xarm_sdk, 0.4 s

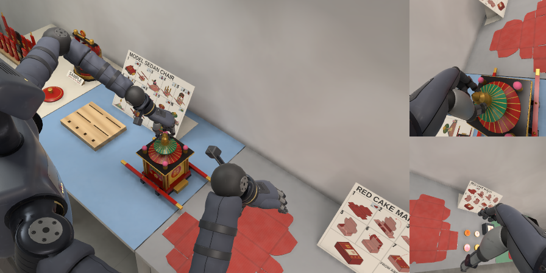R 540 -300 550, 0 0 -100, 100 0 0, 96, tips 15 -12 123, 21 106 124, 4 106 125, -13 107 122, -28 104 102. L 531 268 257, -1 0 -100, -90 43 1, 11, tips 15 -29 124, 15 -64 126, 7 -44 65, -10 -41 57, -21 -40 52. Camera 161 -680 1353, 34 59 -73, 89 -45 6
right.set_servo_cartesian([540.2, -299.8, 549.5, -179.9, 0.0, 90.0])
right.set_gripper_position(850)
right.move_thumb(15.0, -12.0, 123.1)
right.move_index(21.1, 105.6, 124.2)
right.move_middle(3.9, 106.3, 125.3)
right.move_ring(-12.5, 106.7, 121.6)
right.move_little(-28.2, 104.4, 102.2)
left.set_servo_cartesian([530.7, 267.9, 256.7, 179.6, 0.0, -115.4])
left.set_gripper_position(94)
left.move_thumb(15.4, -28.8, 124.3)
left.move_index(15.0, -64.4, 125.7)
left.move_middle(6.8, -44.4, 65.1)
left.move_ring(-9.6, -40.7, 57.3)
left.move_little(-21.3, -40.1, 51.9)

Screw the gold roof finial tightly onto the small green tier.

right.set_servo_cartesian([540.5, -300.1, 549.4, -179.9, 0.0, 90.0])
left.set_servo_cartesian([532.3, 268.9, 257.5, 179.8, 0.0, -133.8])
left.set_gripper_position(0)
left.move_thumb(16.3, -41.8, 120.6)
left.move_index(17.3, -49.5, 121.4)
left.move_middle(6.8, -45.4, 63.1)
left.move_ring(-10.5, -41.7, 56.3)
left.move_little(-21.2, -40.6, 51.1)
